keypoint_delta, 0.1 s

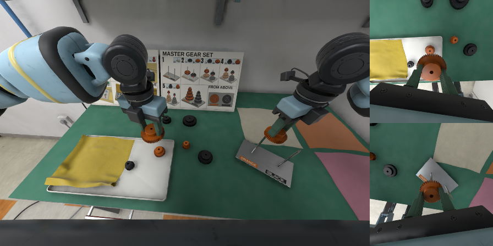R 288 298 233, 0 100 0, 94 0 35, 37. L -105 304 241, 1 100 -1, 94 -1 -34, 43. Base. Head 0 49. Camera 1311, 0 75 66, 100 0 0

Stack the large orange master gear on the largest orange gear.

R500499499534501514465501488 L500499499491501504509501498 B495468493 E500500
